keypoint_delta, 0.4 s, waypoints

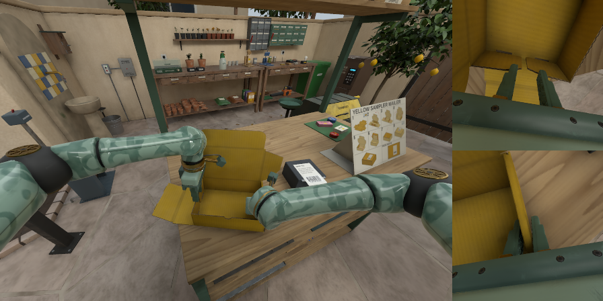R 129 479 303, 15 83 53, 99 -9 -15, 14. L -100 436 328, -1 100 -8, -9 -8 -99, 32. Base. Head 0 37. Camera 513, 0 60 80, 100 0 0

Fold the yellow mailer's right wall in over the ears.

R515501503483499499472505503 L499512499499499495499500504 B500500500
